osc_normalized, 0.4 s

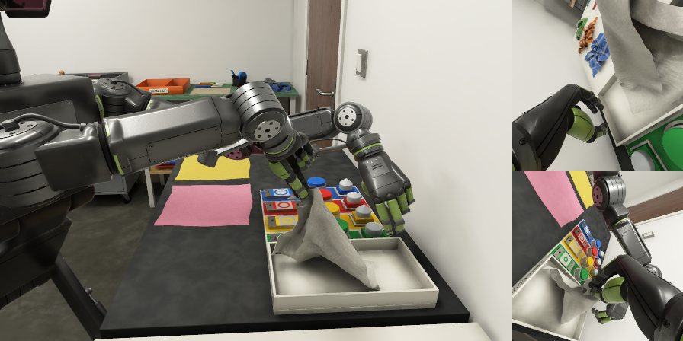R 564 199 202, 40 28 -87, -53 85 3, 0, tips 14 39 126, 25 49 125, 7 52 127, -10 41 60, -21 41 54. L 705 317 112, 31 21 -93, -54 84 1, 28, tips 15 -25 124, 24 -68 126, 6 -68 125, -10 -40 66, -22 -40 60. Base. Camera 804 -361 494, -48 79 -38, 86 51 -2

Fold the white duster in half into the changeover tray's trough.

[0.016, -0.025, 0.321, 0.013, -0.061, 0.005, 1.00, 0.000, 0.000, 0.000, 0.000, 0.000, 0.000, 0.000, 0.000, 0.000, 0.000, 0.000, 0.000, 0.000, 0.000, 0.000, 0.000, 0.000, 0.000, 0.000, 0.000, 0.000, 0.42, 0.000, 0.000, 0.000, 0.000, 0.000, 0.000, 0.000, 0.000, 0.000, 0.000, 0.000, 0.000, 0.000, 0.000, 0.000, 0.000, 0.000, 0.000]
